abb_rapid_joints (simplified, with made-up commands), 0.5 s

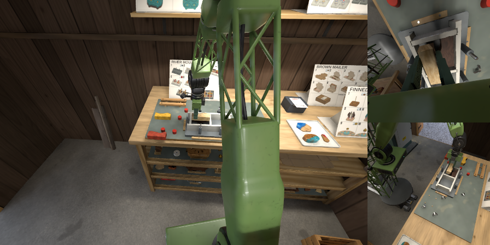R joints 0 28 122 0 30 104, 698 4 955, 0 0 -100, 97 -23 0, 31. Torso joints 606. Base. Camera 22 182 1534, 73 -11 -67, -15 -99 0
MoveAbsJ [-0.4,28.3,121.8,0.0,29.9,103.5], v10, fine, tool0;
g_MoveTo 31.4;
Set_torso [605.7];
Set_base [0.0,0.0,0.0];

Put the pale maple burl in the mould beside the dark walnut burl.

MoveAbsJ [-0.6,29.9,122.6,-1.1,27.5,104.6], v50, fine, tool0;
g_MoveTo 1.2;
Set_base [0.0,0.1,0.0];
